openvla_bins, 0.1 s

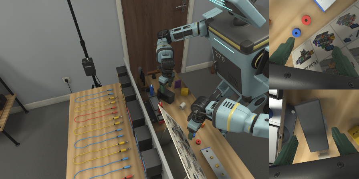R 221 -8 1198, 9 73 68, 72 -52 46, 69. L 318 226 912, 9 73 68, -66 56 -51, 77. Base. Camera 937, -9 -73 -68

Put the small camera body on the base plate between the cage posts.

128 128 128 128 128 128 160 141 145 121 131 141 140 179 128 128 128
